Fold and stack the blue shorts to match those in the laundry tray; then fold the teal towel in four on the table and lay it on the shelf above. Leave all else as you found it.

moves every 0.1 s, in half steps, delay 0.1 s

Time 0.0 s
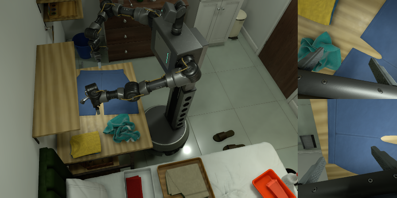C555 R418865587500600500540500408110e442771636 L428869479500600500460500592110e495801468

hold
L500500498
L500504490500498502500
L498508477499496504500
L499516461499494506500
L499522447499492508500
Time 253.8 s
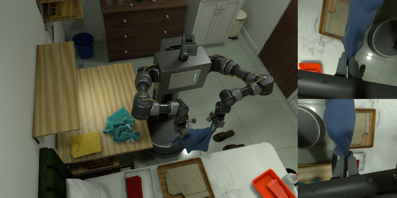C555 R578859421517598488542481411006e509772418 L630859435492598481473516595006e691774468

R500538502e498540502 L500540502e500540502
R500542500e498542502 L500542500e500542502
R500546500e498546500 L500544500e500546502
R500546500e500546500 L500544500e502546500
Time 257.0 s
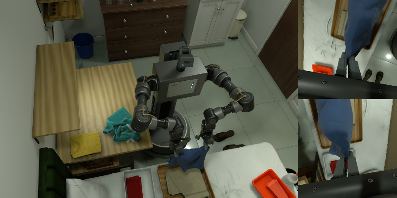C555 R573890397513592463533460414005e510802416 L625891413510592462475540588006e671801456

R523534421477502494500 L523534421479500492500
R526532423479500492500e514540490 L526532421479500494500
R526532423479500492500 L528532422479500494500
R526530423479500492500 L528532422479500494500
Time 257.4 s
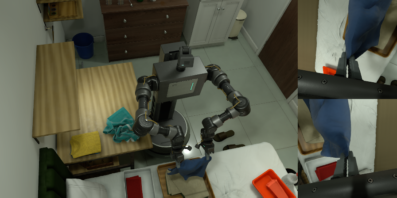C555 R577898381515585449530447421005e513810413 L629898397515585449478553582006e667809452

R528532424479500494500 L528532422479498494500
R528532424481498494500 L526532421481500494500e488538490
R528532424483498495500 L526532421481500494500
R524530421485500493500 L526528421483500495500
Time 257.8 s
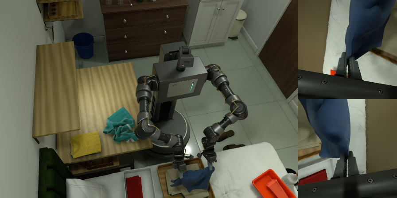C555 R582906363518576437528435429005e517821412 L635906378518576438481565573006e665820450

R526528421487500494500 L526528423487500496500
R526526421487498496500 L526526421489500496500
R526528425487498496500 L524528423486500497500
R522540437487500496500 L520540435486500497500e482570497
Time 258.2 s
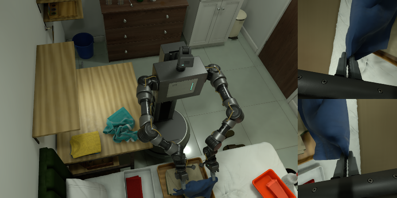C555 R586911349520570432526429435005e521828411 L639911364520571432482571568006e662827449

R517554452487500496500 L517554452487500496500
R510568477 L510570477491500496500e489580506
R504576503 L502576502e496574509
R494572531e489558506 L492574531e506556511
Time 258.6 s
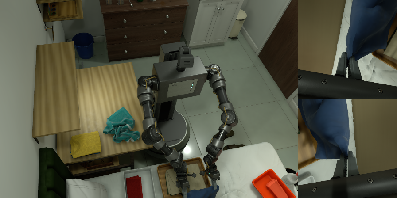C555 R589924339521565427525424440005e528843413 L642924354522565427484576563006e658846449

R486562552 L487564550e514536511
R480548564 L480550564e523522510
R479542569 L479542569e525518511
R478538575 L478538575e521512508
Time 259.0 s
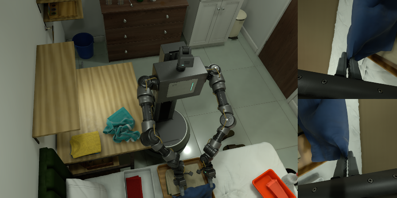C555 R587936347521564427525424440005e524849413 L639936363522564427484576562006e660851450

R476534575502500500500 L478536575502500500500
R476536575 L476536575502500502500
R477540571503502505500 L479540571503500505500
R482550568503502507500 L480550567503502507500
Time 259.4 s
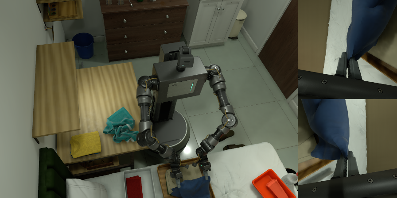C555 R582943363521565427525424440005e519852414 L635943378521565427483576563006e664854452

R483556562501504506500 L483558562501504506500
R483564558501504506500 L483562558501504508500e513544521
R484566556501504508500 L481566558501504508500e512548523
R484566554500504510500 L484566554501504508500e513552527
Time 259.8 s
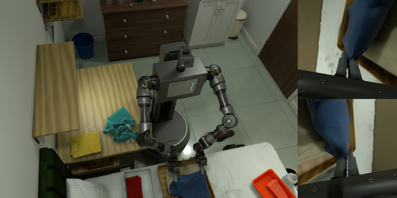C555 R579955376517567428527427438005e519860416 L631955391516567428481574565006e667861456

R482566554500504510500 L484566554500504510500e517556531
R482564556500504510500 L484564554502504513500e518558536
R481562558502504511500 L481562558502504513500e519562542
R483556562504504511500 L483556562502504511500e518556544
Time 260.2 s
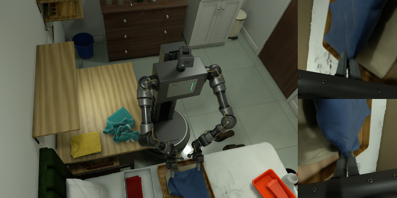C555 R575969387510569428530429436005e523871421 L628969403510569428478572566006e670873462

R482550566506504511500 L480550567504504509500e518552544
R482536556504504509500 L484534556505504507500e518540536
R487522540505502505500 L486522542505502507500e512526525
R492510521 L494510521e506510511
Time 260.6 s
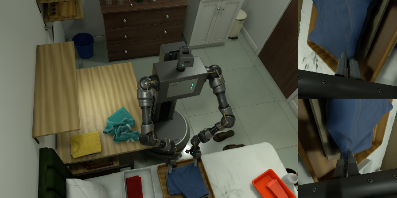C555 R572979401503572430534434433005e523882427 L624979416503572431475568569006e675884471

hold
hold
hold
R504502503500500502500 L502502502500502500500
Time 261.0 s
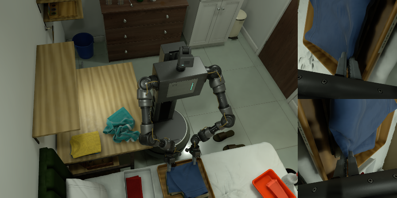C555 R571980402502573431534435432005e523882427 L624980418502573431474567570006e675885472

R506504503 L504504503e506508509
R508506503 L508506503e509512516
R508504503502502500500 L508504503e510512514
L506502503e507506507
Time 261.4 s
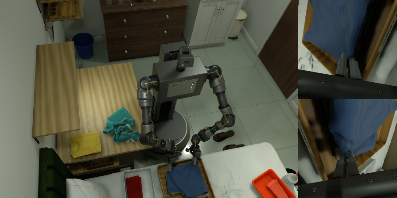C555 R572981403501573431534435432005e524883428 L625981418501573431475567570006e676886474

hold
hold
hold
R502502500498498500510 L502500500500500500510
R502500500498498500517 L502500500500498498516
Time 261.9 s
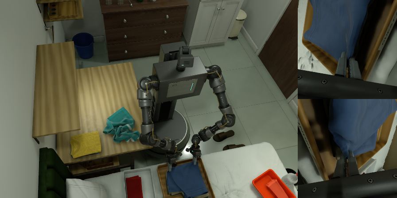C555 R572981403501573431533435432005e525884428 L625981418501573431475567570006e677887474

R502498500 L502496502
R500494500 L500492502500500500505
R499492504 L499490504
R499488508500500500504 L499490508
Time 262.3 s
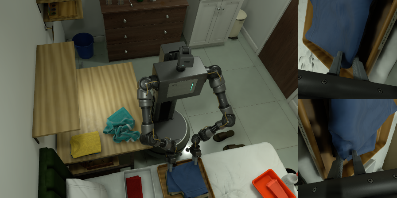C555 R573981403502572431534435432023e525884428 L625981419502573431475567570025e677887474

R496480520502500500500 L496482520502500500500
R494472531504500499506 L494472531504498499508
R495452538508500499500 L496452536510498500500
R498434534514498499506 L494434533514500501506
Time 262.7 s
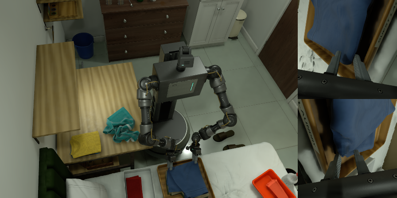C555 R572977407502573432534436431033e521884428 L625977422502574432475566571033e680885475

R501426516516498499500 L499428516516500499500e540498528
R504430501518500499500e458534529 L500430502518500499500e521514530
R503440492518500501507e483532525 L505438493518498499507e504522523
R502454490514500501500e507510507 L507452493516498499500
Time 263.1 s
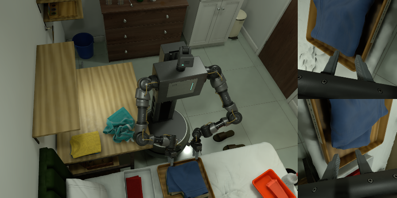C555 R572961411504582442534445424045e509890432 L624961426503582442475557579045e688886481

R515462497511498498500e535450462 L505466493512500500500
R509468496510500500500e552388424 L503468492510500500500e483494483
R496466491509502504500e545386431 L503468494510498500500e481482470
R492460488512502502500e522412455 L501460492513498498500e478468455
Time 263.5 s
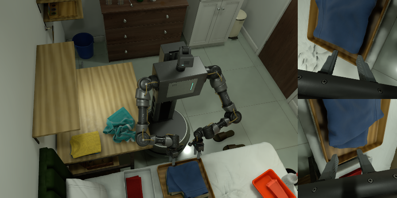C555 R574954410505586449534450420046e517874422 L625953425503586449475550583046e685885478

R501442486516500499503e507414463 L503442484516500499503e477438435
R506426477521500498506e501398460 L504426476521500498506e478406421
R507418471523500498500e497388463 L509418471521498496500e478382419
R508418467523498498503e491386472 L508418467521498496503e477374427
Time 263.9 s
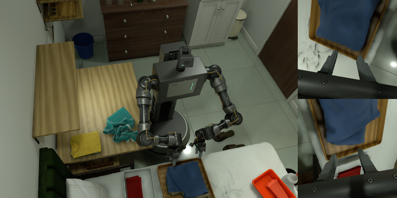C555 R574941406505591459534460415052e517855414 L626941421504591459475540588052e681869464

R507422463521498498500e489390480 L507420463521498496500e476378441
R505430460519500497500e490406486 L505428462521498498500e476392455
R506446469514500499500e492436497 L504444468516498499500e479414468
R504466480510498500500 L502466478510500500500e483442481
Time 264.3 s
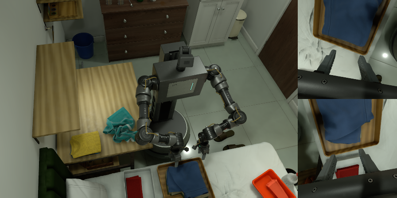C555 R575927399507595471534470411055e515838412 L627927415507595471475530592054e677851456

R502484490 L502484488
R501494496
hold
hold
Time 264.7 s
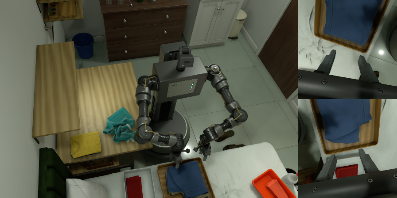C555 R575923397507597475534474410055e514834411 L628923412507597475475526593054e675843454

hold
R500496500 L500496500
R500488500e498488500 L500486500e498488500
R500474500e498474500 L500474500e498474500
R500464502e500462500 L500462502e496462499
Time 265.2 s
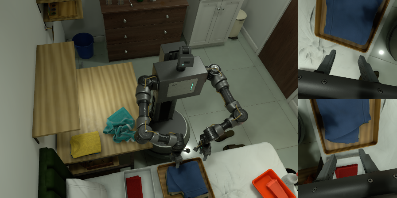C555 R576920397507597475534474410055e514832411 L628920412507597475475526593054e675841454

R500456502e500456500 L500456502e498456500
R500446500e500448500 L500446500e498446500
R500438500e498442500 L500438500e498444498
R500444500e498448500 L500446500e498450498
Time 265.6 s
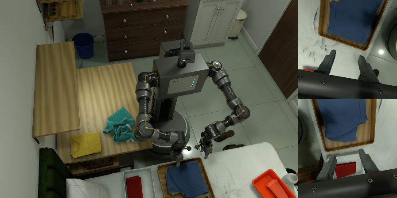C555 R575909397507597475534474410055e514821411 L628909412507597475475526593054e675830454

R500456500e500458500 L500458502e498460500
R500460500e500460500 L500462500e498460500
R500458500e500456500 L500456500e498456500
R500456500e500454500 L500454500e498456500
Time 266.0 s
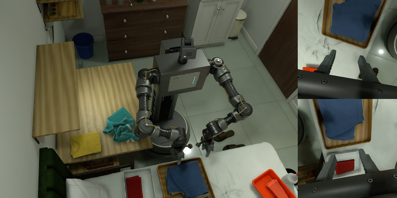C555 R575900397507597475534474410055e514812411 L628900412507597475475526593054e675821454

R500454500e500454500 L500454502e498456500
R500454500e500454500 L500454500e498454500
R500454500e500456500 L500456500e498454500
R500452500e500454500 L500452500e498452500
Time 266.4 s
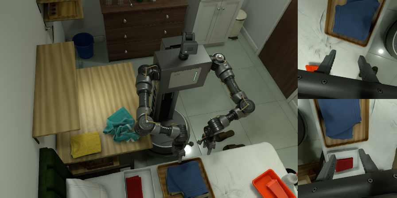C555 R575892397507597475534474410055e514805411 L628892412507597475475526593054e675814454

R500452500e500452500 L500452500e498452500
R500454502e500452500 L500452500e498454500
R500452502e500452500 L500452500e498452500
R500452500e500452500 L500452500e498452500
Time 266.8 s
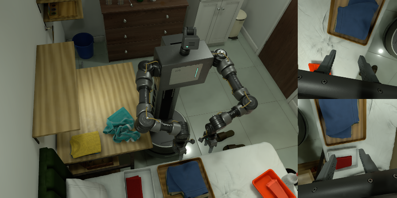C555 R575882397507597475534474410055e514795411 L628882412507597475475526593054e675804454

R500454500e500454500 L500454500e498454500
R500464500e500460500 L500464502e498460500
R500474500e500470500 L500474502e498470500
R500486500 L502486500
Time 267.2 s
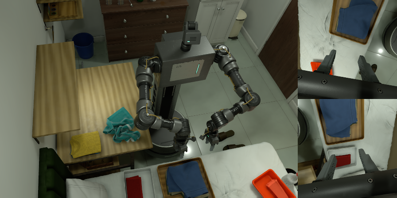C555 R575873397507597475534474410055e514784411 L628873412507597475475526593054e675794454

hold
hold
hold
hold
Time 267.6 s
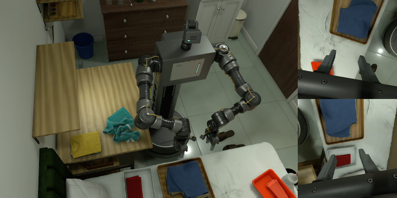C555 R575873397507597475534474410055e514784411 L628873412507597475475526593054e675793454

hold
B500500497
L500498500 B500500491
B500500483
B500500475
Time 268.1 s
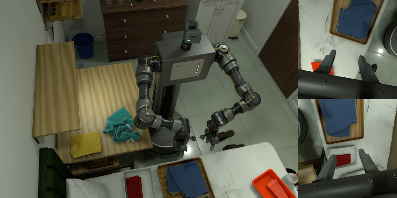C555 R573873397507597475533474409055e511784413 L626873411507597475476526594054e673793451

L496498499 B500500468
B500500462
R498498502 B500500456
R498498502500502500500 L498500500 B500500450
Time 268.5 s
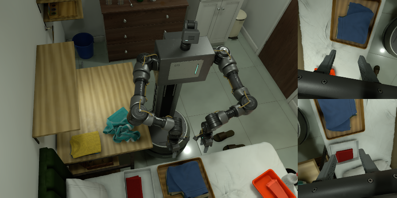C555 R559873397504597474524474406055e498784420 L613872406504597474486526596054e663793441

B500500444
R498500500 B500500439
B500500435
L498498502 B500500430
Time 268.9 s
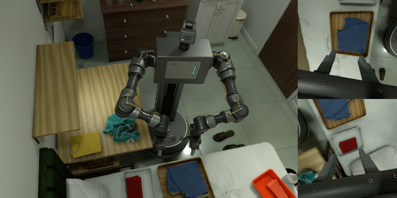C555 R534873402499597474507474404055e478784435 L589873401500597474502526597054e644793426

B500500425
B500500423
B500500419
R500498502 B500500416
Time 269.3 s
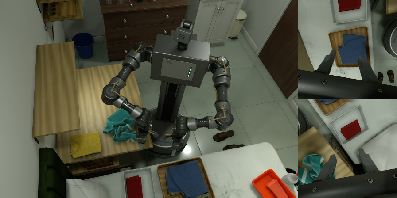C555 R509873412494597475488474404055e461784453 L562872401495597475521526594054e623793416

B500500415
B500500416
R500500502 B500500415
B500500414
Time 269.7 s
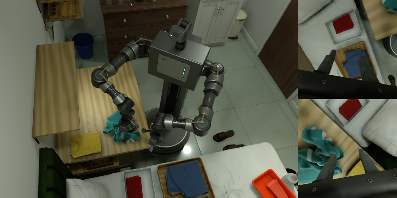C555 R478873432488597477464474410055e443784483 L527872408489597477544526586054e591793407

B500500414
L500500502 B500500416
B500500418
B500500421
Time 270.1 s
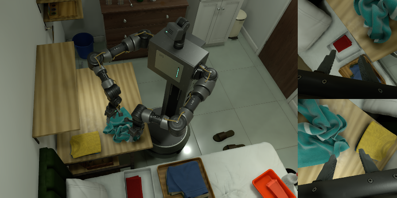C555 R451873463482597481441474424055e431784527 L492873426483597481566526570054e548793408

R502498498 B500500423
B500500428
B500500432
B500500436
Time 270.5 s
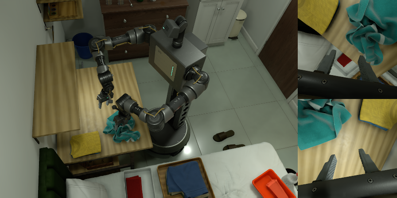C555 R437873492478597485425474439055e432784558 L468873447479597485580526554054e520793417

B500500442
B500500447
B500500452
L502500498 B500500458
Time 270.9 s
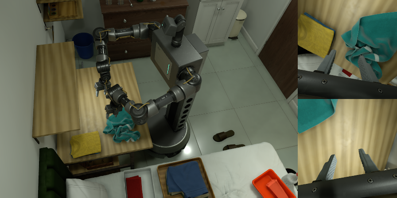C555 R432873513476597489417474451055e435784575 L455873464477597489588526541054e505793424

R500500498 B500500464
L500500498 B500500472
L501498496 B500500479
R503498496 B500500486
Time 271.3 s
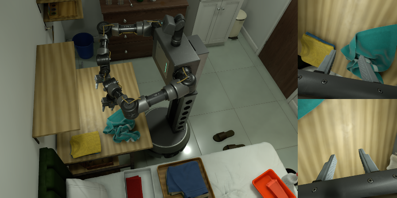C555 R429873530475597492412474461055e441784592 L447873478476597491592526530054e491793433

B500500492
L502500498
R500500498
hold
